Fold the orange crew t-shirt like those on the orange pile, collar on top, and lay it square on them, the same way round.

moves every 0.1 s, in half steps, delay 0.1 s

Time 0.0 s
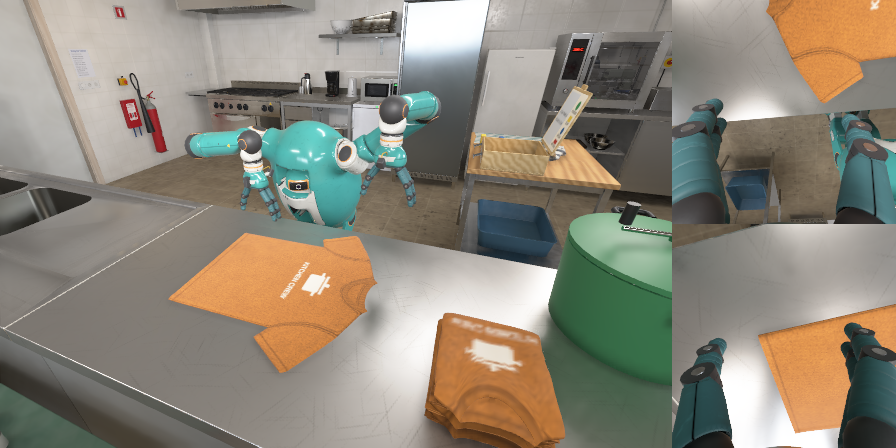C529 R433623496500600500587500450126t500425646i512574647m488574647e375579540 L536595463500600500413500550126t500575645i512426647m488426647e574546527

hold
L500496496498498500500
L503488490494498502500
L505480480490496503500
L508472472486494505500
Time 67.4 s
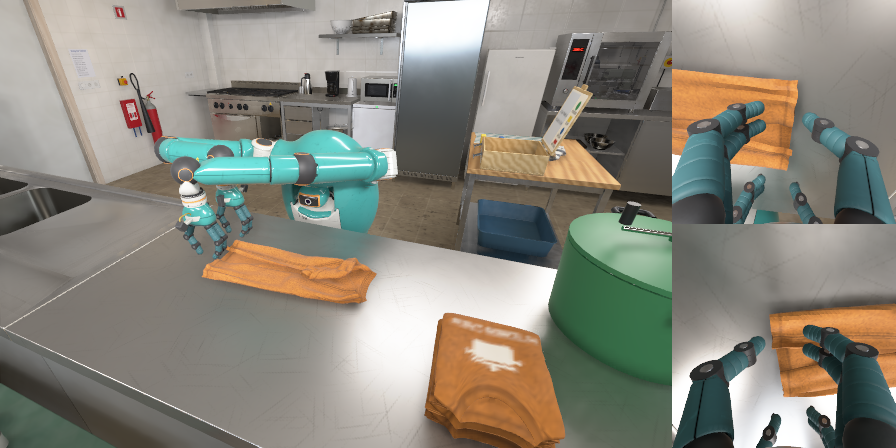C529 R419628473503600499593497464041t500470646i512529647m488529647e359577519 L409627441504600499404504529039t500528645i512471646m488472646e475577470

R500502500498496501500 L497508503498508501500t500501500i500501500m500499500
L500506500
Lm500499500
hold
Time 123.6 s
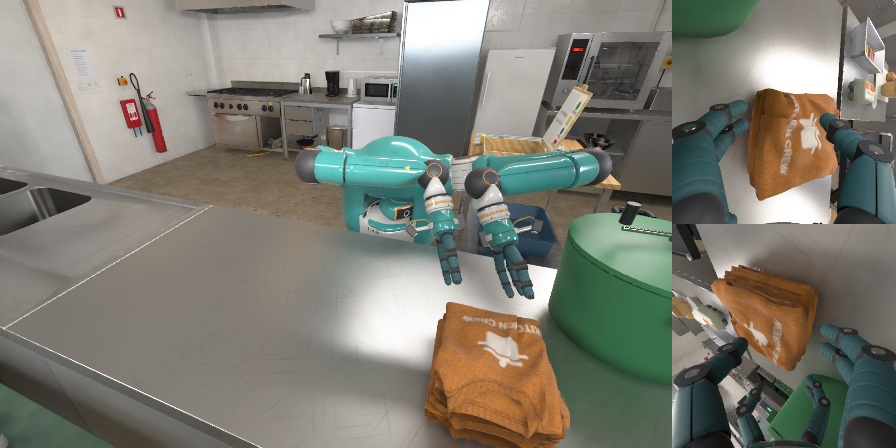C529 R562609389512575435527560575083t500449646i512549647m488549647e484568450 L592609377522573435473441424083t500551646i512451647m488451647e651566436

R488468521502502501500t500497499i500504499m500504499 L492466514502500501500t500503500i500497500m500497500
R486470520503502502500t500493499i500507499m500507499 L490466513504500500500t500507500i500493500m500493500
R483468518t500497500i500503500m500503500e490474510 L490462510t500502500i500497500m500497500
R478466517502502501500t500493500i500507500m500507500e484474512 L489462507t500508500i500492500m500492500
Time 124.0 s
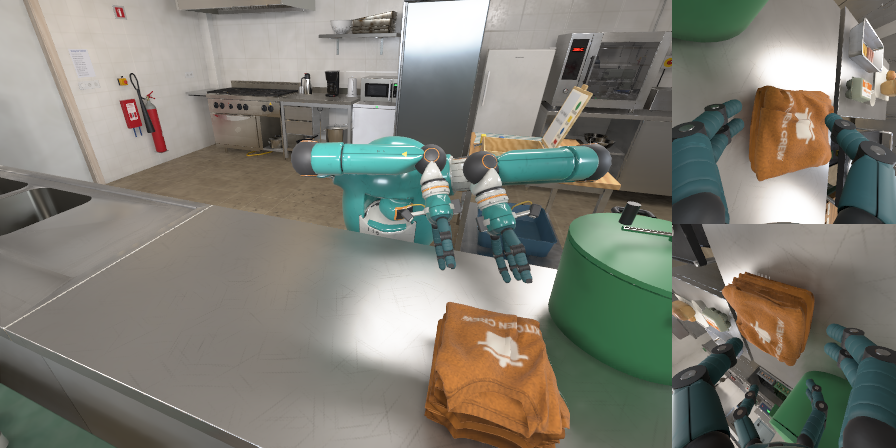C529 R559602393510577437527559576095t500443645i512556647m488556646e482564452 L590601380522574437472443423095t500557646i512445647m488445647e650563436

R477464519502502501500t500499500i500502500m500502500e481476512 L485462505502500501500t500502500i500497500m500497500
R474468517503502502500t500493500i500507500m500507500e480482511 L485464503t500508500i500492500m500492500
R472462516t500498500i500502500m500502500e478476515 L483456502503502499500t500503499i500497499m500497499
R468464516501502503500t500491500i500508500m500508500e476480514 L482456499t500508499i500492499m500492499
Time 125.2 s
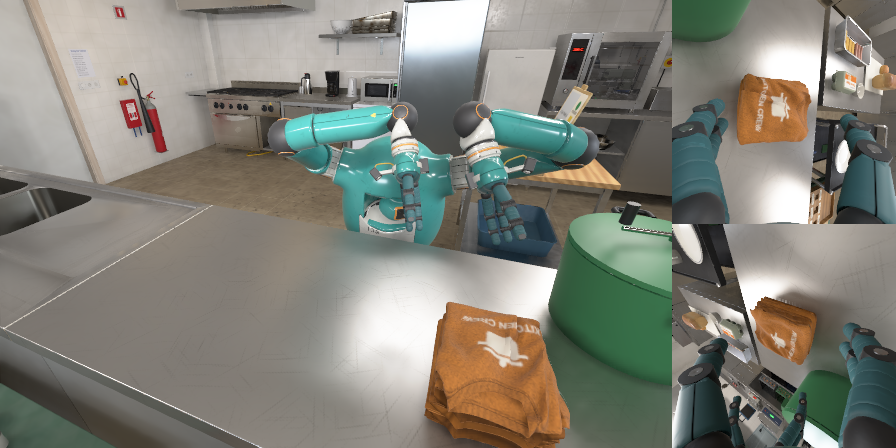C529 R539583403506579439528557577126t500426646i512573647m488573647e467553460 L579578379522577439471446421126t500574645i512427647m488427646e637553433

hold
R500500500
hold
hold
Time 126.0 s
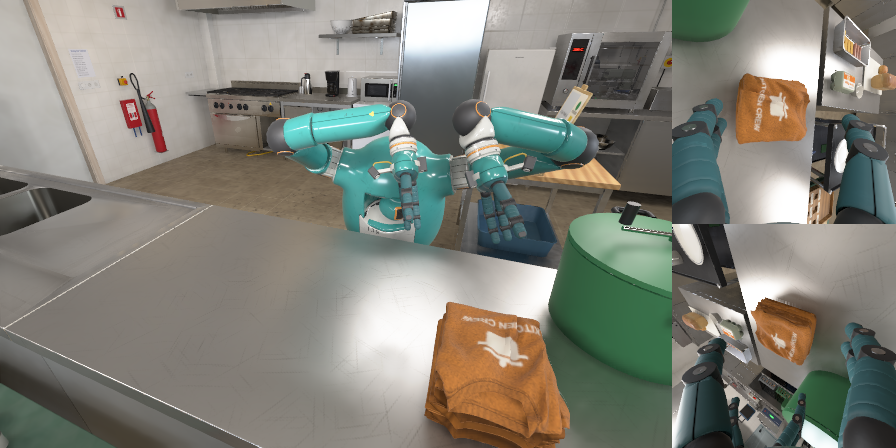C529 R539582403506579439528557577126t500425646i512574647m488574647e466552461 L579577379522576439472445421126t500575645i512426647m488426646e636553433

done
